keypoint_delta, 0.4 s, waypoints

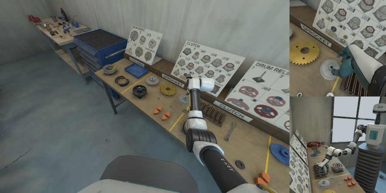R 336 573 552, -23 96 15, 54 0 84, 30, tips 15 16 124, 15 78 125, 6 43 74, -10 40 66, -21 39 60. Base. Camera 678, 0 75 66, 100 0 0

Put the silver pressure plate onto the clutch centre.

R501550501502499504497499496t500500500i500500500m500500499r500500500l500500500 B500500500
